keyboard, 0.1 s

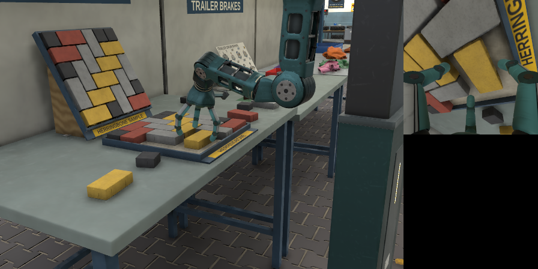R -30 362 1229, -20 98 10, 0 10 -100, 99, tips 0 -53 152, 57 33 153, -47 27 152. Base. Camera 414, -1 29 96, 100 2 0

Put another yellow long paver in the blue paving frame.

> a4 w2 z4 index -2 -1 0
